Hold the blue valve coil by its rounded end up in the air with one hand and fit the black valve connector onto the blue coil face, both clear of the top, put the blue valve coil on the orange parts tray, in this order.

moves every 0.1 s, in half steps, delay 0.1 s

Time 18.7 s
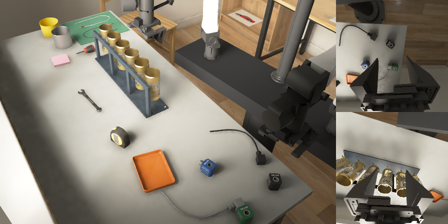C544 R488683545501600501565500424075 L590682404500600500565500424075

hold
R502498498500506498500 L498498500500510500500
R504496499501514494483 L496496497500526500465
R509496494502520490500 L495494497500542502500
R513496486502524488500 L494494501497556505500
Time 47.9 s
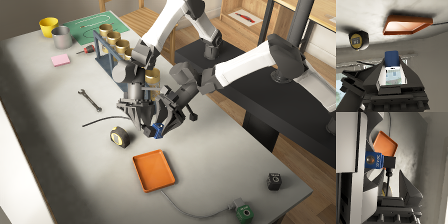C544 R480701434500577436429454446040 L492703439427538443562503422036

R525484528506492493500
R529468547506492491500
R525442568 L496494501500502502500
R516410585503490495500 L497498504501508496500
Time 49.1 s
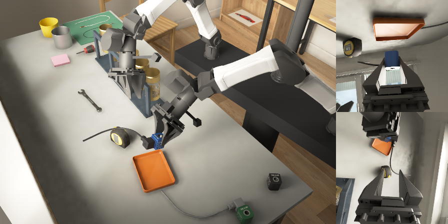C544 R471684456500577436429455446040 L492705426431554452557499418036

L500566441518516461500
L490556459
L491548476
L495542487507508485500
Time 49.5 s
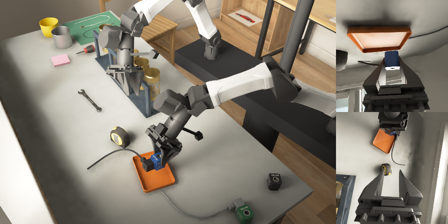C544 R470683458501577437429456446040 L491712414438567458553496415036

L501534494
hold
L491498494
hold
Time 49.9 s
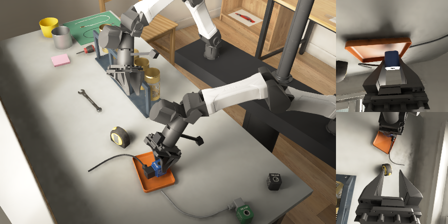C544 R470683458501577437429456445040 L492720413444574462551495414036

hold
hold
hold
hold
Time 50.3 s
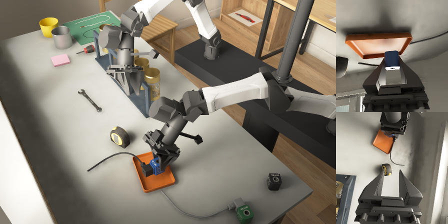C544 R470683458501577437429456445040 L491719413443573463550495414036

L480496496509502514500
L476502499518500522500
L482532500521500518500
L492554498522498515500
L493540494518498514500
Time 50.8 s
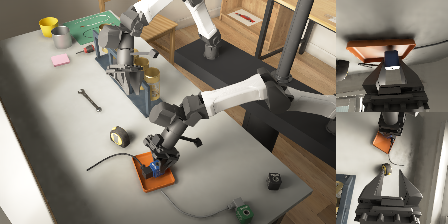C544 R470683458501577437429456445040 L492725414443575467549500413036

L491526494514498513500
L501526496
hold
hold
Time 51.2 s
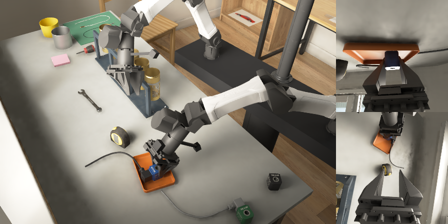C544 R470683458501577437429456445040 L490726413438572470550506413036

hold
L511528498
L511530498507498497522
hold
L511528498
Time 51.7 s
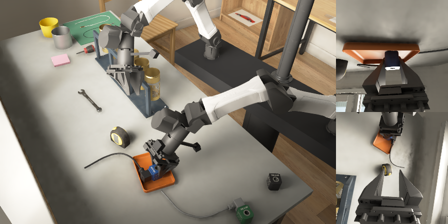C544 R470683458501577437429456445040 L490727413438572470550507413047

hold
L509516498
L511486496500498498500
L515450499496496497500
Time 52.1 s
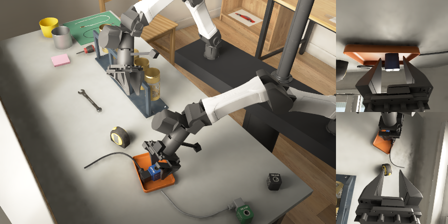C544 R470683458501577437429456445040 L490728413438573471550508414058

L520414502
L527376509494496499500
L526336511495496503500
L520310512494496509500
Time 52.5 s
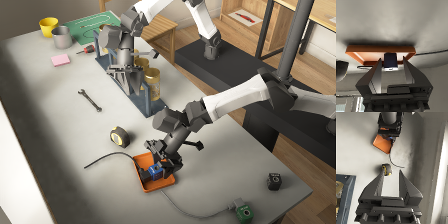C544 R470683458501577437429456445040 L493724414441575470550506414058

L509310514495498515500
L505334515497498516500
L505382515
L506424511499500506500
